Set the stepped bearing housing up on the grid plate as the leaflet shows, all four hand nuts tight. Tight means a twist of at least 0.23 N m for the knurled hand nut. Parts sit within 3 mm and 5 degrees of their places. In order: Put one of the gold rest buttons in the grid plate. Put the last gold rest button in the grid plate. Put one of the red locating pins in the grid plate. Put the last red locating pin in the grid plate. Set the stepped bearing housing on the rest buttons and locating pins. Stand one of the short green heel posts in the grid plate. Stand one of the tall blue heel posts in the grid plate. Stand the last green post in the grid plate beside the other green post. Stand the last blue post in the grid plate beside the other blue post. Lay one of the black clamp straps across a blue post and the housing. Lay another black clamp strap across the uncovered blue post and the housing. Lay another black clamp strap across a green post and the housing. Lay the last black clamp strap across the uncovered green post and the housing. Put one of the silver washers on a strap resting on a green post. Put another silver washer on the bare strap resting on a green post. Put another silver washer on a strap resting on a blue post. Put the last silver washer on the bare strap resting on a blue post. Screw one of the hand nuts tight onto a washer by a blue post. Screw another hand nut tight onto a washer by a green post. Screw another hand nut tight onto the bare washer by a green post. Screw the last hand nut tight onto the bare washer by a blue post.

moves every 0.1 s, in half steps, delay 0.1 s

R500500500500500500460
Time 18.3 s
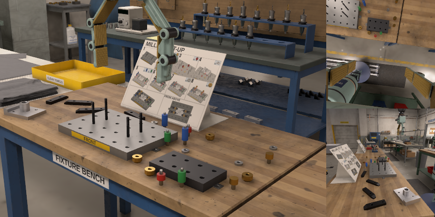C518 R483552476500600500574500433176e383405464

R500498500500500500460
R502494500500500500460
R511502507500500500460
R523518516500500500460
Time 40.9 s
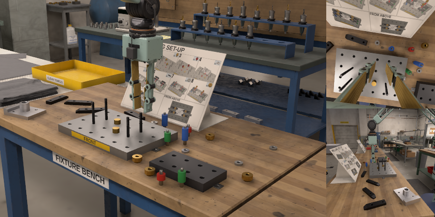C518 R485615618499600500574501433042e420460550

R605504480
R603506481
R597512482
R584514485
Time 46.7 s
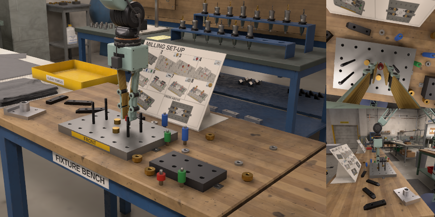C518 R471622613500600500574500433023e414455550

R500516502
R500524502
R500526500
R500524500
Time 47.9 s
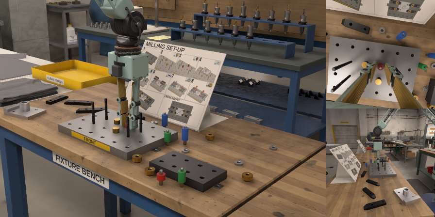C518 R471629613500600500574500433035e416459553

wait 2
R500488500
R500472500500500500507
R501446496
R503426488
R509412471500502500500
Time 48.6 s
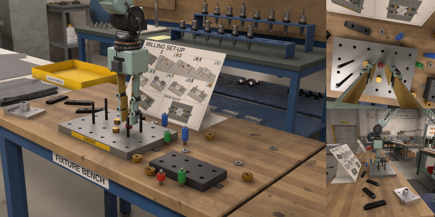C518 R471623613500600500574500433041e415456551

R515414454500504500500
R522438431498506501500
R529462412498508501500
R533486403498508501500
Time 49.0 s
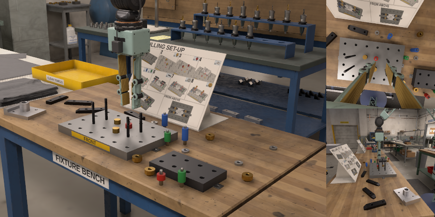C518 R474606603501600501572500431042e411444540

R534496397498508501500
R534500399498508501500
R532500399498508501500
R532500399498508500500
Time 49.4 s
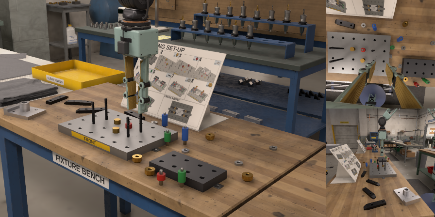C518 R481604582500600501568501427042e414438527

R534502397496508499500
R532502399496508501500
R534504401496508501500
R532508399496508499500
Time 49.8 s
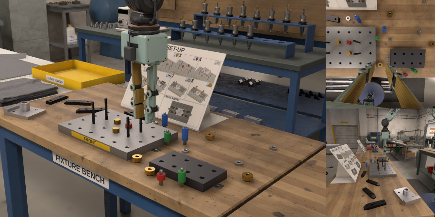C518 R487604561500600501564501423042e419435515

R532510399496506499500
R532518401496506499500
R533526405498508500500
R529536412498508500500
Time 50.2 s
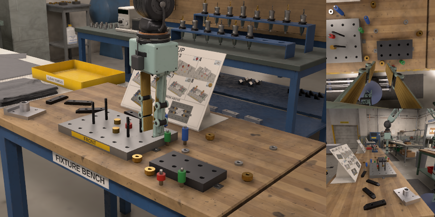C518 R494607539500600501560501420042e424434504

R524546423496506499500
R516552450
R508552473496502499500
R504538491
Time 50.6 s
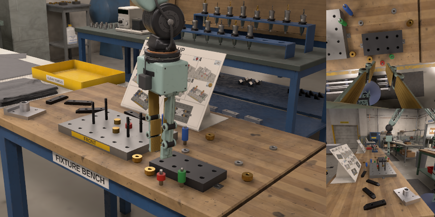C518 R499616523499600501556502417042e432438496

R500526498
hold
R500502500
hold
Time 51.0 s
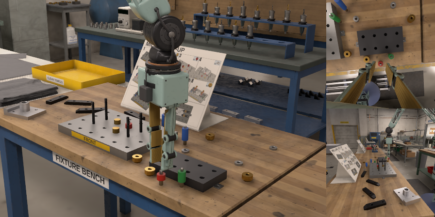C518 R499622522499600500556500417042e435442497

hold
hold
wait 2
R500512502
R500524502
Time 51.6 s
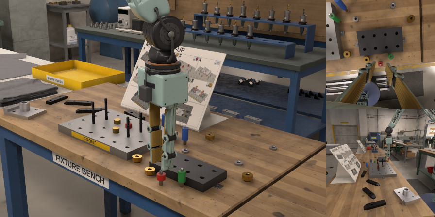C518 R500622522500600500556500417042e435441498

R500536500
R500540500
R500532500500500498500
R500522500
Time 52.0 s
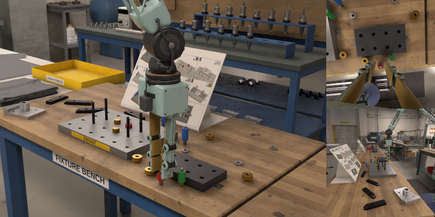C518 R500628522499600500556500417042e439446499

hold
R500504500
hold
R500500500500500500460
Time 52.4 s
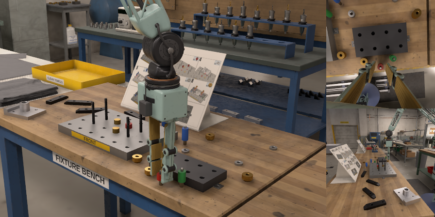C518 R499631522500600500556500417042e440447500

R500500500500500500460
R500500500500500500460
hold
R500500500
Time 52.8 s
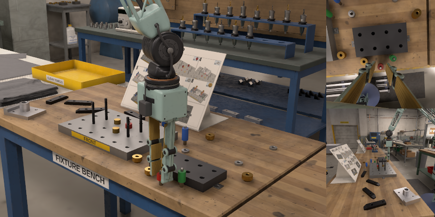C518 R499631522500600500556500417042e440447500

hold
R500498500500500500468
R500500500
hold
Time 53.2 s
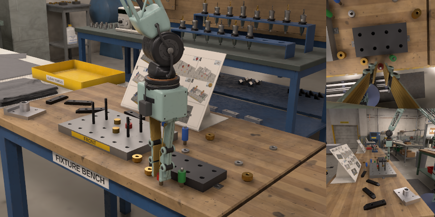C518 R499631522500600500556500417023e440447500

hold
R500486500
R499468504
R490444518
R479432536
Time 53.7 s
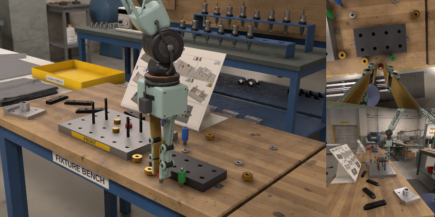C518 R499628522500600500556500417023e439445499

R465432560
R457446578
R450464591
R447472594
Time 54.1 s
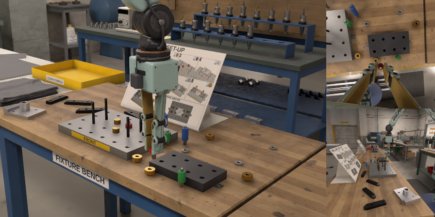C518 R494616532501600500555499417023e427437504

R445482596
R444488598
R446494598
R446496598
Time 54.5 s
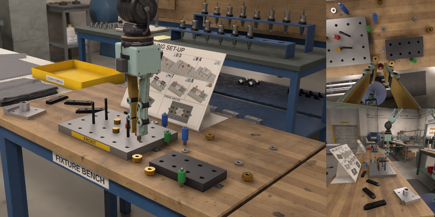C518 R481610554501600499555498417023e418435515

R446500598
R444502598
R444506598
R444508598
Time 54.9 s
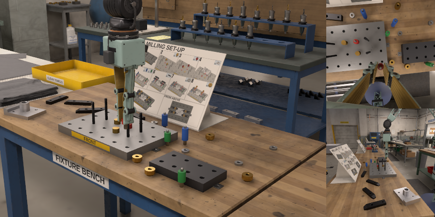C518 R470610575501600498555498417023e411436527

R446510598
R447512596
R449520593
R451528585
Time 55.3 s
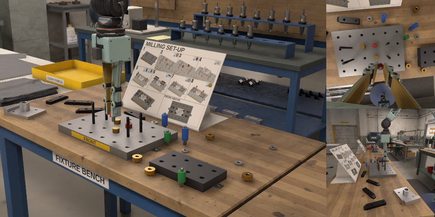C518 R458612596501600498555498417023e405440539

R462534567
R475538545
R488534524
R496526507
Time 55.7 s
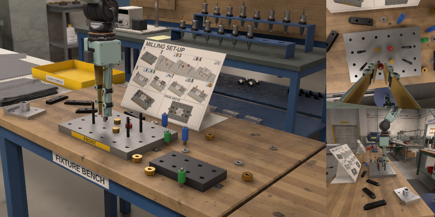C518 R450618611501600498556498417023e401446550

hold
R502504499
hold
hold
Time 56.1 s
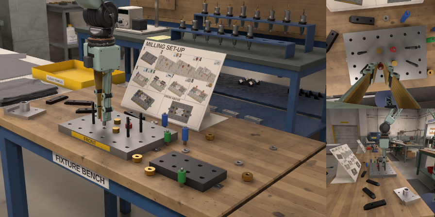C518 R450622612500600500556500417023e403448552

hold
hold
hold
R500506500
R500516502
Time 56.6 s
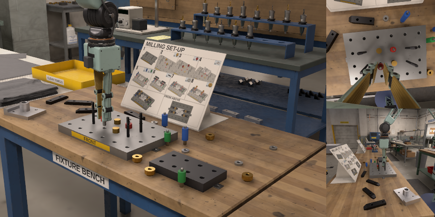C518 R450622612500600500556500417023e403448552

R500524502
R500526500
R500524500
R500520500
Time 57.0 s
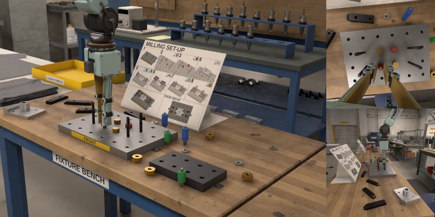C518 R450626612500600500556500417023e404450554

R500510500
hold
R500502500
hold
R500502500500500500512
